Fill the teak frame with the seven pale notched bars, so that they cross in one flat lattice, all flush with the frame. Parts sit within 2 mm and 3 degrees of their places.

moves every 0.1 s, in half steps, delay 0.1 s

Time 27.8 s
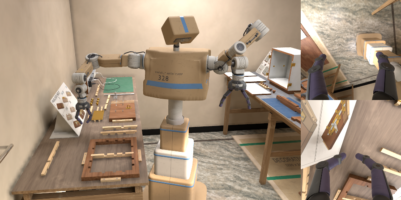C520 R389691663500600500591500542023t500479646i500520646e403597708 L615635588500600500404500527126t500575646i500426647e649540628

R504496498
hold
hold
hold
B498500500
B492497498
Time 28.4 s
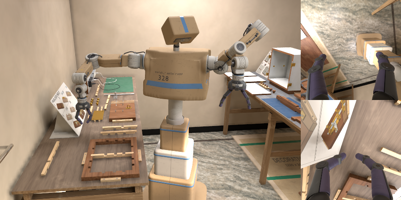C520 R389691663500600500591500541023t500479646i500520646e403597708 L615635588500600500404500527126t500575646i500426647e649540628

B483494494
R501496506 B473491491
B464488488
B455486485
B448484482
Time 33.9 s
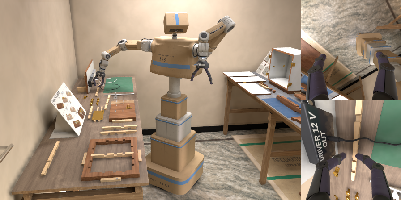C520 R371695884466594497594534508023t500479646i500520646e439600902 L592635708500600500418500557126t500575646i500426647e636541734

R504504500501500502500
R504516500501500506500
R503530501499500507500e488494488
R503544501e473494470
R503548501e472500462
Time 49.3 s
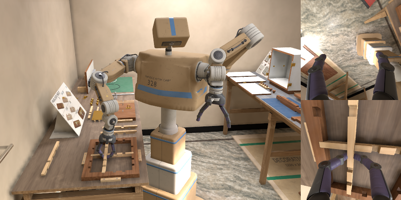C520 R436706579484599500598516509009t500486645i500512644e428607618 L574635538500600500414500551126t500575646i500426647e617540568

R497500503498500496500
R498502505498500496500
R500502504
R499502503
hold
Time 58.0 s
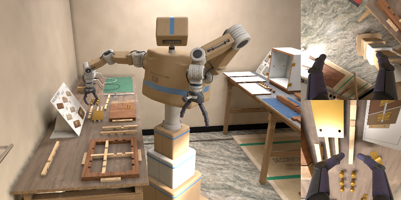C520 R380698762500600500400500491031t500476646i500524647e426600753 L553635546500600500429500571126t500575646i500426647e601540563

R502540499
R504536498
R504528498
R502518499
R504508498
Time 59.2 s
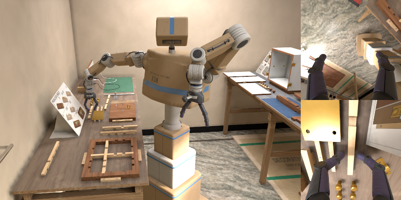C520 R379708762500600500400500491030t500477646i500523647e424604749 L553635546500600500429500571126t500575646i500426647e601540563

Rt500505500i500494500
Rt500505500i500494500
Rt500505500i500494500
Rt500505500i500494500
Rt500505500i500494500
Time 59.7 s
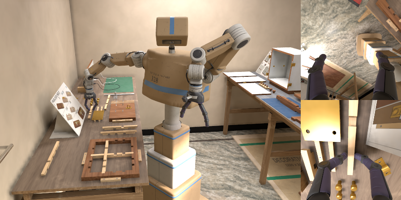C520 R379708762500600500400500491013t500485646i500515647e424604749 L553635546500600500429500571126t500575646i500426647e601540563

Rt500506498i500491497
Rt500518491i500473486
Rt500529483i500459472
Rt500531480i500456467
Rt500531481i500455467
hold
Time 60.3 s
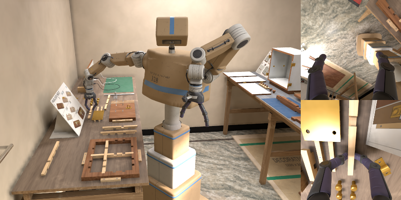C520 R379708762500600500400500491009t500488645i500513646e424604749 L553635546500600500429500571126t500575646i500426647e601540563

hold
R502482499
R502464499
R506440493498498501500
R512420483498492501500
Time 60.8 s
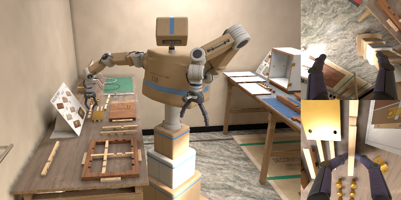C520 R379704762500600500400500491008t500488645i500513646e426601752 L553635546500600500429500571126t500575646i500426647e602540563

R527424453499480498500
R541442425499468498500
R547462404500458500500
R550480401500456500500
R552490396499456498500
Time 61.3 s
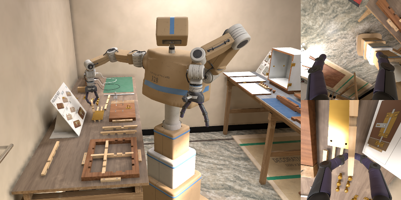C520 R387689745499600500406499466008t500488645i500513646e434596761 L553635546500600500429500571126t500575646i500426647e601540563

R552496396499456498500
R553498395499454498500
R552498397499456498500
R553496395499456498500
R552496397499456498500
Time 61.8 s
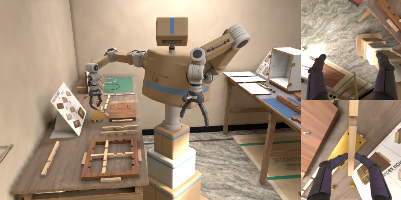C520 R400689717499600500427500431008t500488645i500513646e428597754 L553635546500600500429500571126t500575646i500426647e601540563

R552496397499454498500e457502438 Le497500499
R551498398497456499500e454500428
R547496404498460501500e457496425
R545496416499464498500e464500426
R532496439499474498500
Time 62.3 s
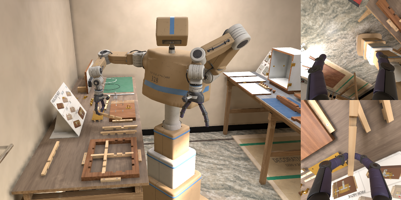C520 R413689690499600500460500408008t500488645i500513646e417597736 L553635545500600500429500571126t500575646i500426647e602540563

R520498462499484498500
R510498484499492498500
hold
hold
hold
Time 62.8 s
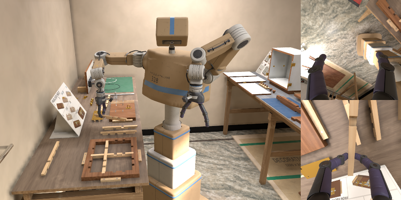C520 R416689683500600500470500405008t500488645i500513646e415597731 L553635545500600500429500571126t500575646i500426647e602540563

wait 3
R501498502
hold
hold
R500496500
hold
B502501503
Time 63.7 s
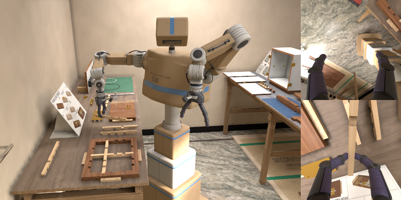C520 R416689683500600500470500405008t500488645i500513646e415597731 L553635545500600500429500571126t500575646i500426647e602540563

Rt500530482i500455466 B510506513
B520512526
B528519539
B534523547
B537524552
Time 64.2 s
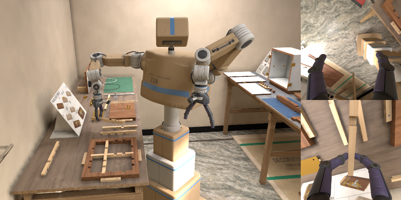C520 R412689662500600500478500402008t500488645i500513646e405597704 L561635537500600500423500564126t500575646i500426647e609541557

B537524552
B532521545
B526517535
R503496507498500501500 B517511523
R501498506
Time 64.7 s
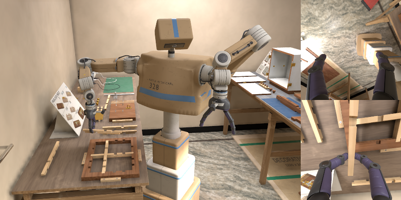C520 R411688622500600500494500400008t500488645i500513646e398597668 L578635522500600500414500551126t500575646i500426647e621540552

hold
hold
hold
hold
hold
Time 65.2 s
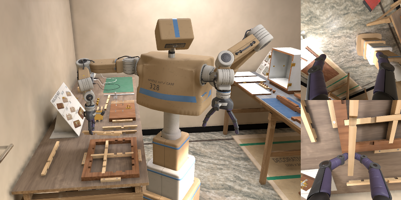C520 R411689620500600499495499400008t500488645i500513646e397597666 L579635522500600500414500551126t500575646i500426647e621540551

hold
hold
hold
hold
R506498489
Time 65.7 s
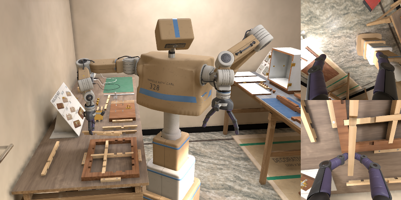C520 R411689620500600499495499400008t500488645i500513646e397597667 L579635522500600500414500551126t500575646i500426647e621540552

R511498471500498500500
R519496445500496500500
R528496421500496500500
R536498405498494501500
R539498397496494500500e520488390
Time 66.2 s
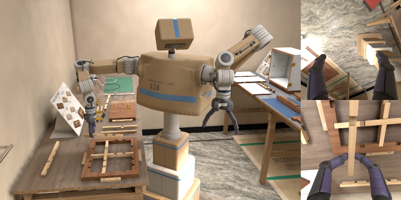C520 R415689606500600500498500400008t500488645i500513646e398598649 L578635522500600500414500551126t500575646i500426647e621540552

R538496395496494500500e529484395
R536494394496494502500e537496398
R536498394496494500500e543506401
R535500397496494500500e550504412
R536502394494492501500e558506410
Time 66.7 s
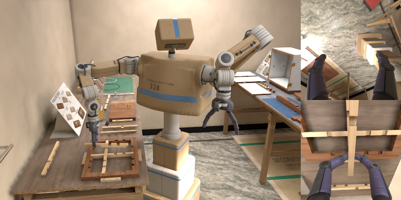C520 R424689578500600497503497400008t500488645i500513646e408597622 L579635522500600500414500551126t500575646i500426647e621540552

R537512398e568514412
R531530418496496500500
R523546435496494500500
R511544466t500529483i500454465
R502534490
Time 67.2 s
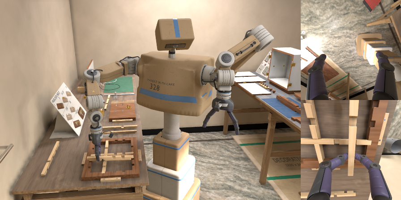C520 R432697554501600495509495401008t500488645i500513646e424603605 L579635521500600500414500551126t500575646i500426647e621540552

R497518503
hold
R498498505498500501500
hold
hold
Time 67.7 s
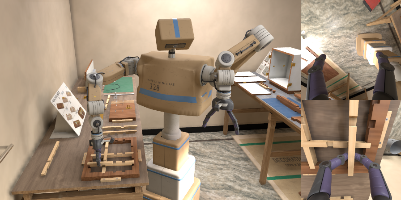C520 R432700554500600494509494401008t500488645i500513646e424605605 L579635522500600500414500551126t500575646i500426647e621540552

R501504506498502496500
R500510509497502493500
R499512507
R498512505
R502510504
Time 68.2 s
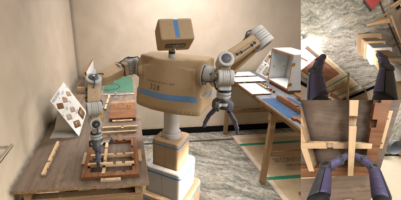C520 R432703555503600493508492401008t500488645i500513646e423607607 L579635522500600500414500551126t500575646i500426647e621541552

R503508501
R502506499
hold
R497500503
R495500504
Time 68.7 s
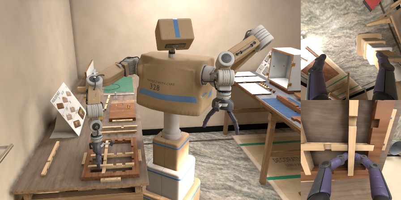C520 R432705554503600493508492401008t500488645i500513646e424608606 L579635522500600500414500551126t500575646i500426647e621540552

hold
R498500505
R499502507
R501502508
R504502505502500499500
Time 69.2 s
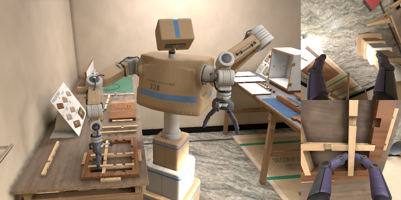C520 R432706555503600492508492401008t500488645i500513646e423609607 L579635522500600500414500551126t500575646i500426647e621540552

R503502503504500500500
R503500501504500500500
R502500499504500500500
R498500501
R497502503502500499500
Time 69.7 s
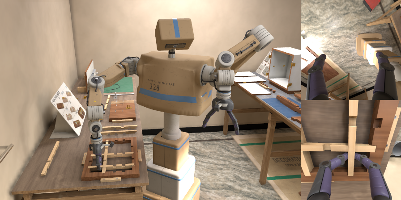C520 R432707554503600496508496400008t500488645i500513646e427609604 L579635522500600500414500551126t500575646i500426647e621540552

R497502503
R502502504
hold
R502500504500500500500
hold
hold
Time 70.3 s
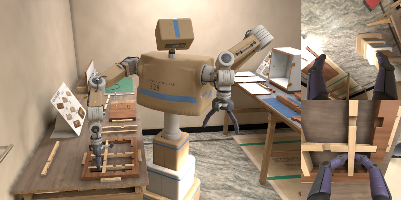C520 R432707554503600497508497400009t500487645i500513647e428610604 L579635522500600500414500551126t500575646i500426647e621540552

Rt500515493i500473486
R500498504t500501500i500499500
Rt500498500i500502500
Rt500496500i500504500
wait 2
R501484502t500495500i500505500
R500466504500498500500t500494500i500507500
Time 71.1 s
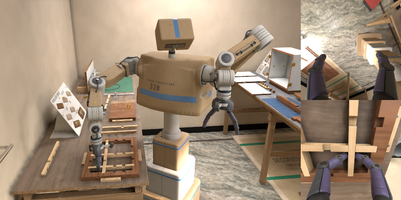C520 R432707555503600497508497400018t500483645i500517647e427609604 L579635522500600500414500551126t500575646i500426647e621541552

R492442517500494500500t500494501i500506500
R482426532500488500500
R465434560500476500500e440446547
R455456584503466501500t500499500
R447474601503458501500
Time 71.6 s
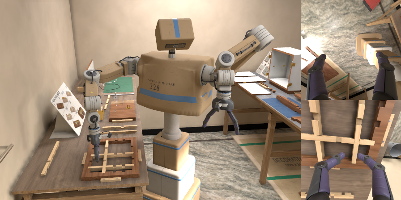C520 R427693563503600497521496402031t500476646i500524647e414598615 L579635522500600500414500551126t500575646i500426647e621540552

R445488602503456501500
R441494603503456501500
R441498603503456501500
R444498600503458501500
R443498602503456501500e471486586
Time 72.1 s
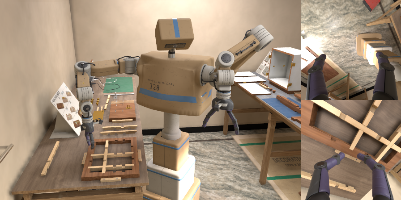C520 R412691590502600499557498418031t500476646i500524647e401594639 L579635522500600500414500551126t500575646i500426647e621540552

R444498600501458502500e480484586
R445498602501458502500
R451498595501460502500
R455498584501462502500e495514581
R466498561501472502500
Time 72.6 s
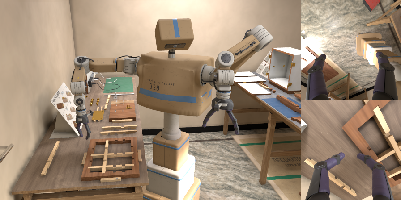C520 R398691615501600499584499445031t500476646i500524647e397593664 L578635522500600500414500551126t500575646i500426647e621541552

R481498540501484502500
R491496519501492502500
hold
hold
hold
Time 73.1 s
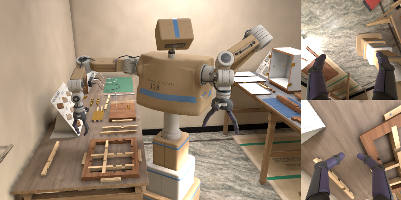C520 R394691623500600500589500455031t500476646i500524647e398594669 L578635522500600500414500551126t500575646i500426647e621541552

hold
hold
R504498498
hold
R502496499
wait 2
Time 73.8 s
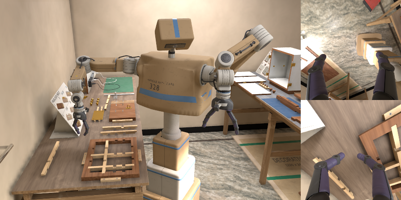C520 R394691622500600500589500455031t500476646i500524647e398594668 L578635522500600500414500551126t500575646i500426647e621541552

B500500499
B497497492
B493491480
B487485466
B482480451
B478476440
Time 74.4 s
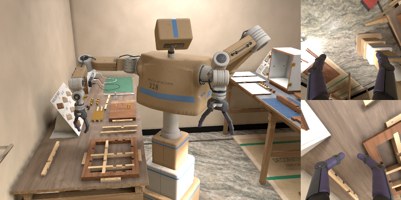C520 R392691638500600500586500449031t500476646i500524647e400594689 L569635524500600500418500557126t500575646i500426647e611540551

B474472432
B472471428
B471470426
B472470426
B474472432
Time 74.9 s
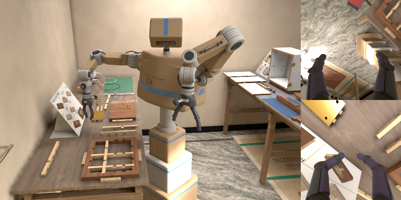C520 R394691694500600500570500428031t500476646i500524647e415594742 L536635539500600500435500576126t500575646i500426647e583540554

B477475439
B482480451
B487485464
B492491478
hold
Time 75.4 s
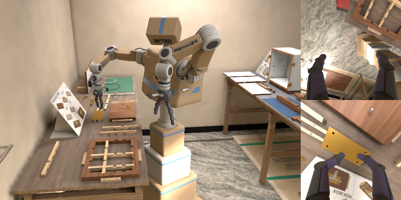C520 R404691733500600500555500417031t500476646i500524647e431594772 L515635555500600500450500587126t500575646i500426647e566541559

hold
hold
hold
hold
R503498512500496500500
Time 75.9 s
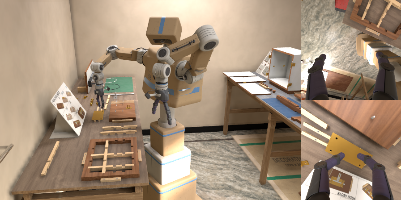C520 R405691734500600500555500416031t500476646i500524647e431594772 L514635555500600500451500587126t500575646i500426647e566540560

R503496525500490500500
R503496549500480500500
R502498573500472500500
R504498592500466500500
R504498601501462502500
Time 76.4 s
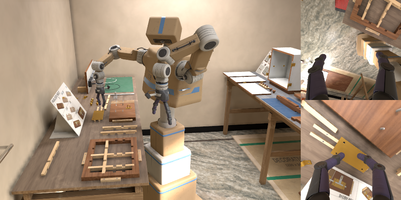C520 R405691746500600500568500427031t500476646i500524647e439595782 L514635555500600500451500587126t500575646i500426647e566541559

R503498604501460502500
R503498604500460500500
R504498606500460500500
R503498604503460501500
R502496602503458501500
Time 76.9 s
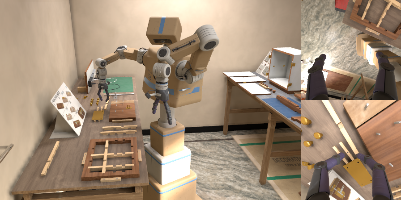C520 R405691774500600499590499455031t500476646i500524647e451598791 L514635555500600500451500587126t500575646i500426647e566541559

R504496606503458501500
R504498601501460502500
R504500601501460502500
R503500595503462501500
R501502581503468501500
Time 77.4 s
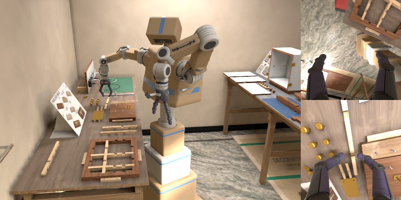C520 R406691802500600499600500491031t500476646i500524647e453598792 L514635555500600500451500587126t500575646i500426647e566541559

R500510548503480501500
R502516519
R503510503
hold
hold
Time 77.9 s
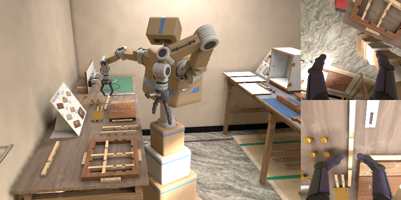C520 R406694811500600500600500503031t500476646i500524647e450599790 L514635555500600500451500587126t500575646i500426647e566541559

hold
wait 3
R504496500
hold
hold
hold
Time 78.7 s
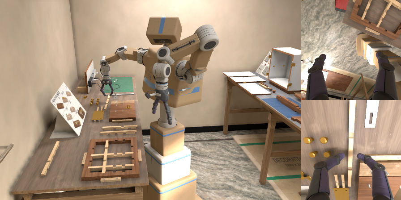C520 R406694811500600500600500503031t500476646i500524647e450599790 L514635555500600500451500587126t500575646i500426647e566541559

R504504498500498500500
R504514498
R502528499
R502538499
R504540498
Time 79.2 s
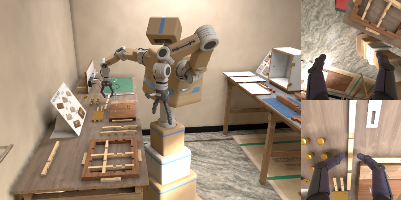C520 R406701811501600500600499504032t500476646i500524647e447600789 L514635555500600500451500587126t500575646i500426647e566541559

R504536498
R502526499
R502516499
R502508499
hold
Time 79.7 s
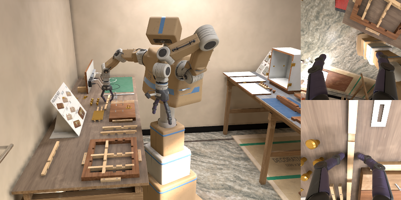C520 R406708811500600500600500504032t500476646i500524647e445603786 L514635555500600500451500587126t500575646i500426647e566541559

hold
hold
Rt500505500i500495500
hold
Rt500505500i500495500
Rt500505500i500495500
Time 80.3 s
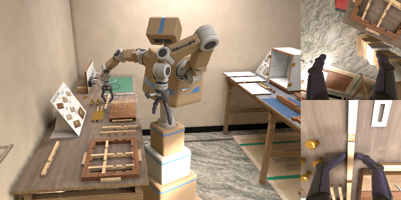C520 R406708811500600500600500504022t500480646i500520647e445603786 L514635555500600500451500587126t500575646i500426647e566541559

Rt500505500i500495500
Rt500505500i500495500
Rt500505500i500494500
Rt500501500i500497500
Rt500512495i500482492
Rt500524487i500466480
Rt500533479i500456467
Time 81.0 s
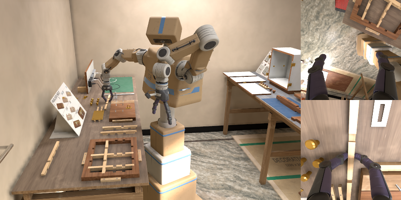C520 R406708811500600500600500504011t500486646i500514647e445603786 L514635555500600500451500587126t500575646i500426647e566541559

Ri500457469
Ri500456469
Rt500531481
hold
hold
R504482498
